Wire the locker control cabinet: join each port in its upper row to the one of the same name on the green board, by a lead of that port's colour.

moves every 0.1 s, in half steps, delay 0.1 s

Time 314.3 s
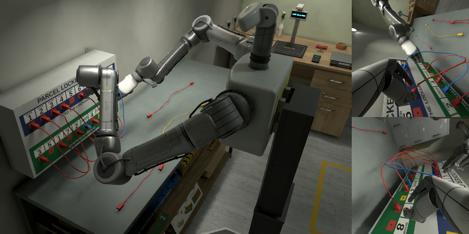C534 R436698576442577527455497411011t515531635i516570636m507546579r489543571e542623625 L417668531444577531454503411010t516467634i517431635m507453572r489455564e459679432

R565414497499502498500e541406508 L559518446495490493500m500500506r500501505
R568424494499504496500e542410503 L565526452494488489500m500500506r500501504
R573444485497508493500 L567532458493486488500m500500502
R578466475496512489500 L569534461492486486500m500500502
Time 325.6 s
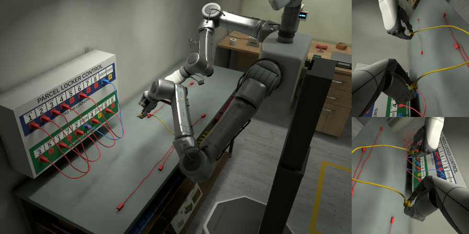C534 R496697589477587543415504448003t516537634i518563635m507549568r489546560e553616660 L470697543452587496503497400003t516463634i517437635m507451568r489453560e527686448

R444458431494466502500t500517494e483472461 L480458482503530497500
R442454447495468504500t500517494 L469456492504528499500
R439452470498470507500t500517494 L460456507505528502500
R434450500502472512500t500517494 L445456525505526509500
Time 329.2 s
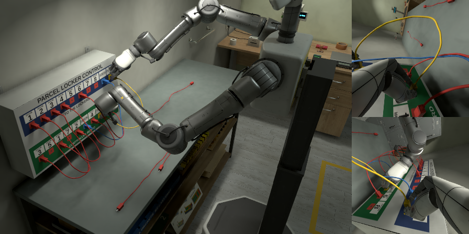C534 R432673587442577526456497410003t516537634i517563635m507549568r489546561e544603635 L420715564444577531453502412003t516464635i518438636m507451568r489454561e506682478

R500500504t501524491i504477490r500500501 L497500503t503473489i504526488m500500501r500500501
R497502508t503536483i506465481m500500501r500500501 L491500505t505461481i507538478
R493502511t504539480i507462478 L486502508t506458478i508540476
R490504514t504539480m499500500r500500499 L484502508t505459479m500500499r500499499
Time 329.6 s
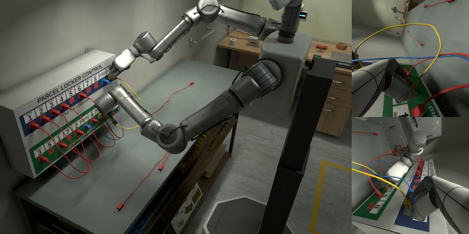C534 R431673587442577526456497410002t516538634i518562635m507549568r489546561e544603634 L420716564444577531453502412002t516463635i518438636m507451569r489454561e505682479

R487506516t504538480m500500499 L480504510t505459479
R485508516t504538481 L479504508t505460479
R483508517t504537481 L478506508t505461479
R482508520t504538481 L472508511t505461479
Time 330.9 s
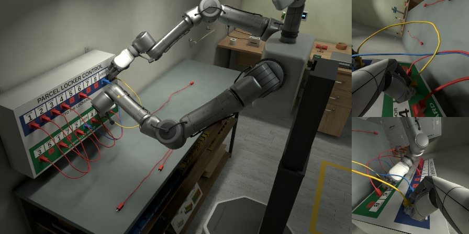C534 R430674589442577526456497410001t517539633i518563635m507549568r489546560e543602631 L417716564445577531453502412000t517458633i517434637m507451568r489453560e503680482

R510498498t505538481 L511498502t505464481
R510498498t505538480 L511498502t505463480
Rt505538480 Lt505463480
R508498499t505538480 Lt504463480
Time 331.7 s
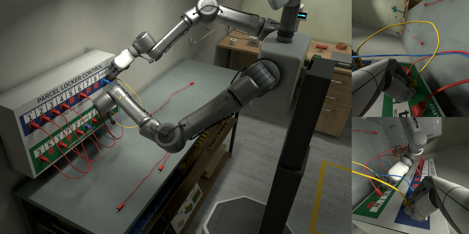C534 R430674588442577526456497410002t517538634i517563635m507549568r489546560e544603635 L418716564444577531454502411000t517459633i517435636m508451568r489453560e505681480

Lt500500499
R507496502i500501500 L505494502i499499500
R509490501t500500499 L506486500t500499500i500499500
R519482499t500498499i500503499 L511474496t500502500i500497499
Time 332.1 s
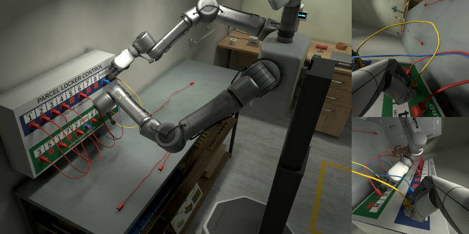C534 R430674588442577526456497410005t516536634i517565636m507549568r489546560e544603634 L418716565444577531454502411004t517462633i517433637m508451568r489453560e505681480

R550476496t500496500i500505500m500500502r500499504 L525456486t499506501i499495499m500500502r500502503
R581476493499502498500i499505500m500500505r500497507 L537438480i499497499m499501508r500501505
R601484496i499502500m500499505r500497507 L547422476i500499500m499501505r500501506
R609496493498504494500t500499501m499499508r500499506e530494561 L548414475i500502500m500503505r500501506
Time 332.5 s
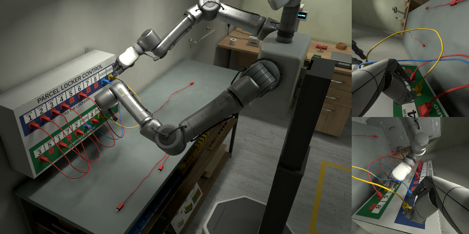C534 R438670587442577527455497411010t516533633i517570635m507549570r489545564e548601643 L422708562444577531454502411010t516466634i516428636m507452570r489455563e506680474

R606516488496510491500r500500504e523498545 L548414473m500502504r500501505
R602530476495514487500m499501504r500500503e512506527 L546414474m500501504r500502504
R601542466494518483500m500500502e503516514 L550418473499500498500
R599546462491522482500m500500502e497520503 L554426473499498496500m500499502
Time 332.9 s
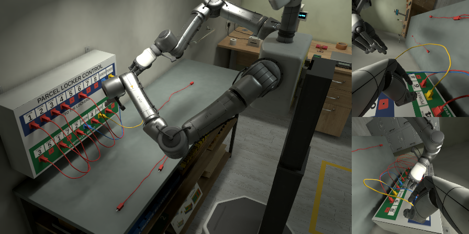C534 R460672585447580528450497414011t515531634i517570635m507547578r489543570e553601655 L431691557444577531454502411010t516468634i516430636m507455577r489456570e508675464

R598548465492522484500e493524498 L561442470498492494500m500499502r500500501
R595548479494522485500m500500502e494524500 L569464467496488491500
R587546503497524486500 L578486462494484485500m500499502
R578544530498524490500 L584504462491480482500
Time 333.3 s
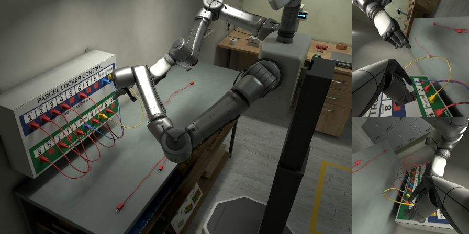C534 R480682578461587531437499423011t515532634i517570635m507547579r489543571e553606657 L443679550445579527459502409010t516468634i516430636m507454579r489457571e511670454

R568542560500526496500 L585516464491478482500
R561542582504526499500e527528550 L582522473492476484500e536510465
R557540594506526500500e532524550 L574530491493474488500e529524485
R553540595506526500500e536526550 L565538514495472491500e519538506
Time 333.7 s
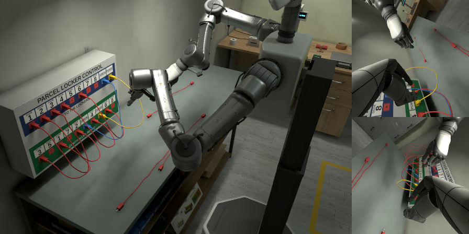C534 R494691589470588537424501435011t515532634i517570635m507547580r489543571e557612665 L460682542451586514473501404010t516468634i516430636m507453580r489457571e519670444

R546542600506528500500e539528552 L557548538495472498500e507556536
R539542603504528500500e541528551 L551552560496470501500e500574562
R533540605504526500500e544526549 L545556573498468505500e501586581
R530540606506526500500e546524547 L544556575498468507500e506588594
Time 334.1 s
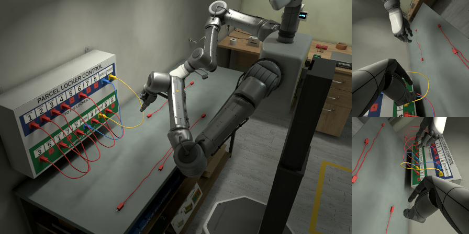C534 R505700612479587545412503453011t515532634i517570635m507547580r489543571e568619679 L473693550452588500497498400010t516468634i516430636m507453580r489457571e522685454

R528538607506526500500e546524542 L544556575498468507500e513586602
R527538605506526500500e547526540 L544556575497468508500
R528538607506526500500e549522539 L544558575497468508500
R527540605504526500500e548520537 L544558575497468508500
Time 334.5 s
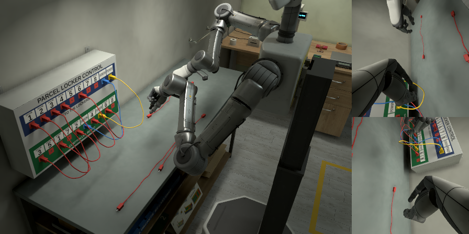C534 R510709634488585551405504470011t515532634i517570635m507547580r489543571e578624688 L481705565450585487520497402010t516468634i516430636m507453580r489457571e525702475

R527538605504526500500e549520533 L543556574498468507500
R527540605504526500500e547522529 L543558574498468507500
R527540605504526500500e545522528 L543560574496468506500
R527536605507526502500e540518521 L541554574497470508500
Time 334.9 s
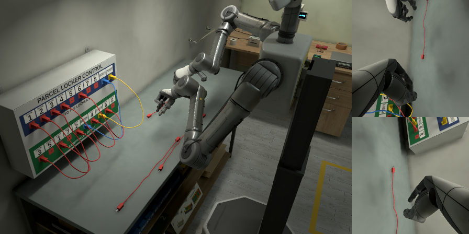C534 R515716654496584555401505486011t515532634i517570635m507547580r489543571e586627693 L489716578451583475540496408010t516468634i516430636m507453580r489457571e531711491

R528540603507526502500e537522518 L538558573498470507500
R526538603505526502500e536516516 L531556572498470507500
R524538604504526500500 L518552570498472505500
R524536604506526500500 L500544573498476505500
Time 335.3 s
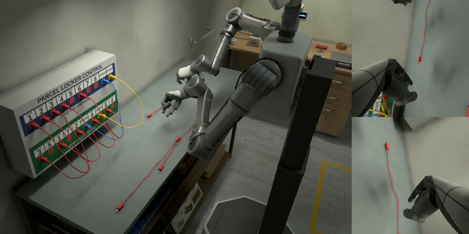C534 R521724676506582557400504506011t515532634i517570635m507547580r489543571e595631697 L497728593454580462560497420010t516468634i516430636m507453580r489457571e539716511

R526538603506526500500 L476538573500480504500
R526538602505526502500e522522507 L459532571501482504500
R524536602505526502500e517520504 L445528570501484502500
R524534602505526502500e511520502 L440526572501486502500
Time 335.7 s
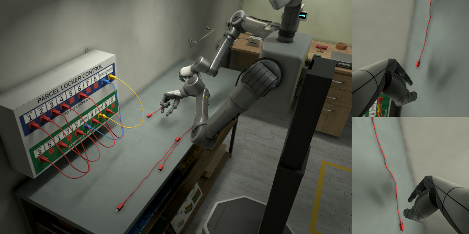C534 R527734701518580558404503527011t515532634i517570635m507547580r489543571e602636700 L492737610459578453573498432010t516468634i516430636m507453580r489457571e541711534

R526538603504526500500e509526501 L438526573501488502500e469444589
R526536602506524500500e504528499 L438526573501488502500e459428588
R524532591506522500500e501530497 L443522564501488504500e459420584
R518526576505518502500e499528496 L451518553503490503500e474424578
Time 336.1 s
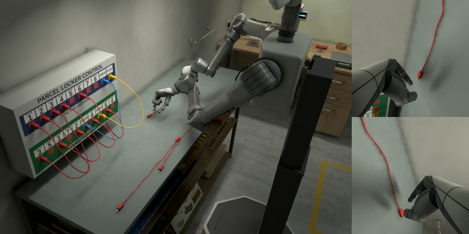C534 R533742723529578556410502544011t515532634i517570635m507547580r489543571e604641700 L479743626462576447580498440010t516468634i516430636m507453580r489457571e534698553

R514516553503514501500 L464510535504494500500e489444562
R509508529503508501500 L477504517504496499500e498462541
R505502509 L489500506e500480522
R502498499
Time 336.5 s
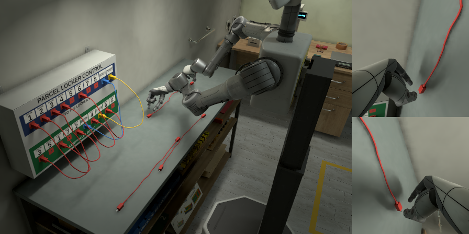C534 R535746734533577554414501552011t515532634i517570635m507547580r489543571e604643700 L473746633464576446583499444010t516468634i516430636m507453580r489457571e533690561

L500498496
hold
hold
hold
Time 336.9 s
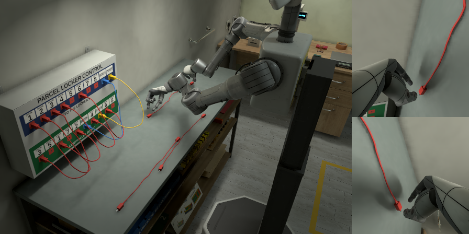C534 R535746734533577555414500552011t515532634i517570635m507547580r489543571e604643700 L473746633464577447583500444010t516468634i516430636m507453580r489457571e533690561

hold
L500496494
R500496496
hold
hold
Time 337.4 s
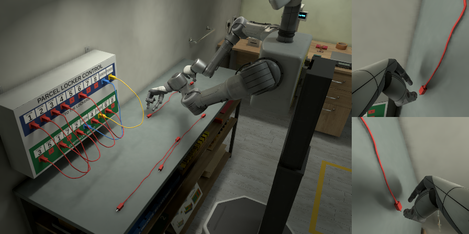C534 R535746734533577555414500552011t515532634i517570635m507547580r489543571e604643700 L472746633464577447583500444010t516468634i516430636m507453580r489457571e532690561

R501498497 L502500495
R503506503500502500500 L499506492
R503514507500504500500 L495514487500502500500e496496500
R504524511500506500500 L492524484e490494495
R502530512502508499500 L492532484501504502500e489496498
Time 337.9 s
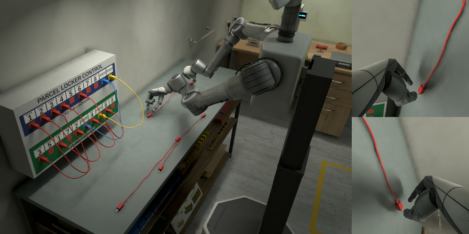C534 R536748735534577554415500553011t515532634i517570635m507547580r489543571e604645699 L472747632464576447583500444010t516468634i516430636m507453580r489457571e532690560

R503532507 L495532487e497496503
R503526501t501502500 L497526493t500499500i500503500e504494509
R504516499t501505500i500496500 L500516496t501496500i501506500e506492515
R503510497t501505500 L503510497i501506500e505492513
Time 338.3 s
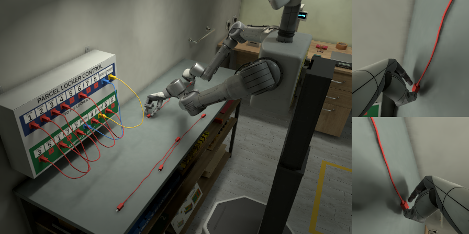C534 R536754737536576553417500556011t515532634i517570635m507547580r489543571e601650697 L470754630462576447582500442010t516468634i516431636m507453580r489457571e530690559

R501504497t501505500 Lt501496500i501507499e504494511
Rt501505500i501496500 L501500497t500496500
Rt501505500 Lt500498499
Rt500503499i500498500 Lt501491497i502510497m500500498r500500498
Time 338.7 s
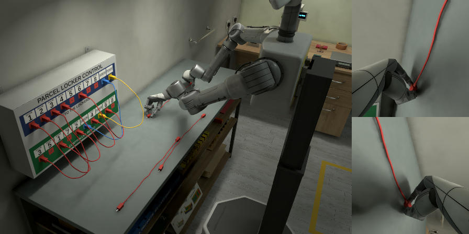C534 R536756737536576554417500556004t516537635i517566636m507547580r489543571e601652697 L470756630462576447582500442004t516465635i517436636m507453580r489457571e531689560

Rt501509497i501492497m500500498r500500499 Lt502485495i503516494m500500496r500500497
Rt501515494i502486495m500500496r500500497 Lt502483495i503517494r500500497
Rt501515495 Lt501483495m500500497r500500497
Rt501516494i502486495m500500497r500500497 Lt501484495m500500497r500500497
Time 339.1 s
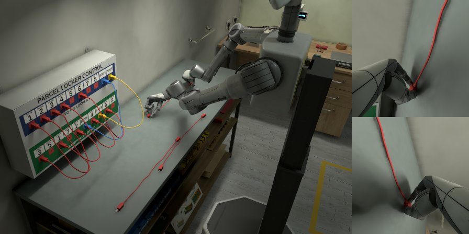C534 R536756737536576554417500556002t516538634i517564635m507547579r489543570e601652697 L470756630462576447582500442002t516464634i518438635m507453577r489457569e531689560

R501494497t501512496i502489496m500500497r500500497 L502496495t501484495m500500497r500500497
R501484497t500507498i501495498m500500497r500500497 L503486497t501484495m500500497r500500497e487490499
R499468496498496501500t500507498m500500497r500501497 L501470497500502500500t501484495m500500497r500499497e472482494
R500442494498490501500t500506498m500500497r500501497 L502444499501508497500t502484494m500500497r500499497e458480480
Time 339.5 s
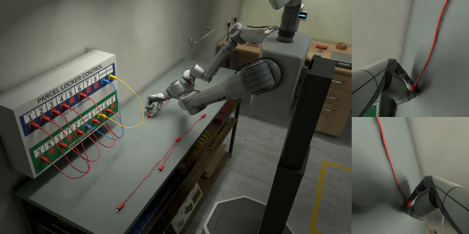C534 R536755737536576554417500556002t517538634i517565635m507548575r489543566e601651697 L471755630462576448582500442002t516463634i518438636m507453573r489457565e529689559

R502422489498482501500i501493498m500500497r500501497 L506422498500514496500t502484494m500500497r500499497e450480465
R506408481496474500500t500507498i501492498m500500497 L514408491502522495500t502484495m500500497r500499498e441480452
R509408469493468498500t501509497i501491497m500500497r500501498 L521408481502526495500t502484495m500499498
R514420448493468498500t501511497i502489497m500501497 L535422461502526495500t502484495m500499498r500498499
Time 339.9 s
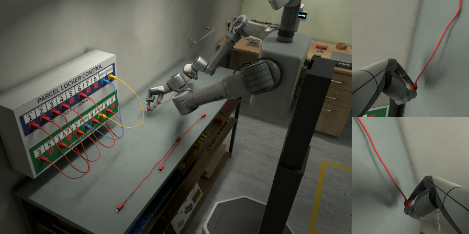C534 R536741735529578556411501545002t517538634i517565635m507548571r489545562e608639702 L472741631459578452575499434002t516463634i518437636m507453569r489455561e518685550

R522440421496472500500t501513496i502488496r500501499 L549440443500522496500e470516420
R528456399496476500500t501514495i502486495r500501499e535464508 L564456420500520496500
R535468382496478500500t501516495i502484495r500501499e523476504 L573468406500516496500e488514447
R534472374496480500500t501516495e513484501 L575474399499514496500e491524407
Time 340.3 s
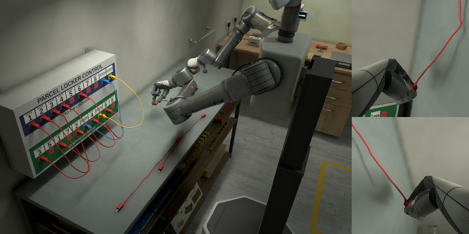C534 R540727718516580558403503524002t517539634i517565635m507549568r489546561e620626705 L483727618453580462561499421003t516463634i518437636m507452568r489453560e509687527

R529476374495480498500t501515495 L571476398499516496500e495524408
R515474375497480497500t501516494 L554474405500518496500
R496470377497478499500t501516494 L534472414500516496500
R474470380495476498500t501515495e452500492 L507470422498518494500
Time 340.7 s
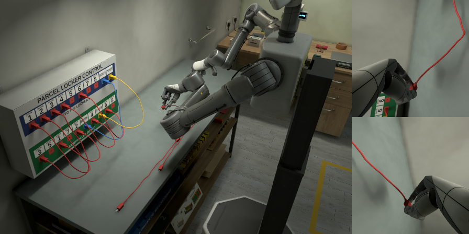C534 R544722695509581558401503511002t517539634i517565635m507549568r489546560e621625705 L495722601451581468552498415003t516463634i518437636m507452568r489453560e508691512

R458468383495476498500t501515495i503484494e433494487 L486468428498518494500
R448468385495476498500t501512496i502487495e423494482 L473468433500520496500
R445466384496474500500t500507498i501492497e421496477 L469468435500520496500
R443464385496474500500t500506498i500494498e417492472 L468464437500520496500
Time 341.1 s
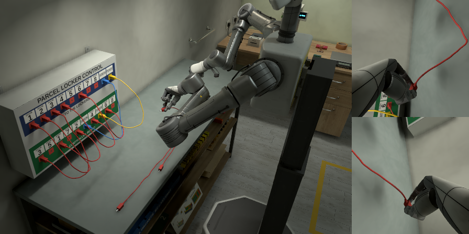C534 R536716671500583556400504494002t517539634i517565635m507549568r489546560e609625702 L493716587450583475540497409003t516463634i518437636m507452568r489453560e504685493

R444464386496474500500t500506498e418492469 L470464437502520495500
R444466386494474500500t500506498r500500501e417488463 L470466437502520495500
R444466386494474500500t500507498e417486456 L468466437502520495500
R445466388496474500500e421486455 L468466437500520496500
